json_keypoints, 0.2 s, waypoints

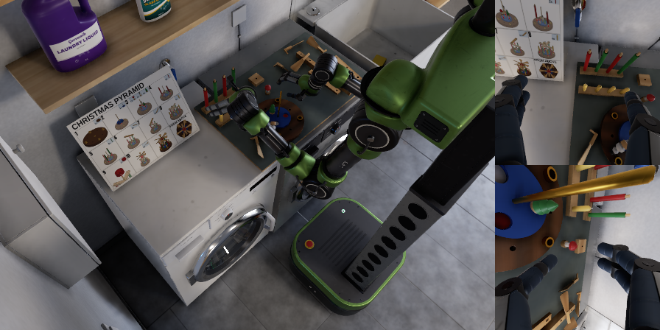R 550 -8 991, 78 19 -60, 57 19 80, 55, tips 0 -37 146, 12 35 146, -12 35 146. L 589 268 1104, 71 0 -71, 0 -100 0, 126, tips 0 75 145, 12 -74 147, -12 -74 147. Base. Camera -115 857 2198, 36 -36 -86, -69 -72 1
{"right": {"points": [456.3, -31.6, 1062.2, 528.5, -15.3, 960.7, 570.9, -1.1, 1020.7], "thumb": [0.0, -36.7, 145.6], "index": [11.5, 35.3, 146.5], "middle": [-11.5, 35.2, 146.4]}, "left": {"points": [504.2, 268.3, 1189.1, 589.0, 195.2, 1104.2, 589.6, 341.3, 1104.7], "thumb": [0.0, 75.2, 145.4], "index": [11.5, -74.1, 146.5], "middle": [-11.5, -74.1, 146.5]}, "base": [0.0, 0.0, 0.000]}

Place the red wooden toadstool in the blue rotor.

{"right": {"points": [491.9, -53.1, 1066.2, 557.3, -35.8, 960.2, 592.2, 2.3, 1014.5], "thumb": [0.0, -37.0, 145.6], "index": [11.5, 34.7, 146.9], "middle": [-11.5, 35.3, 146.3]}, "left": {"points": [504.2, 268.4, 1189.1, 589.0, 195.3, 1104.1, 589.5, 341.4, 1104.7]}, "base": [-0.2, 0.2, 0.000]}
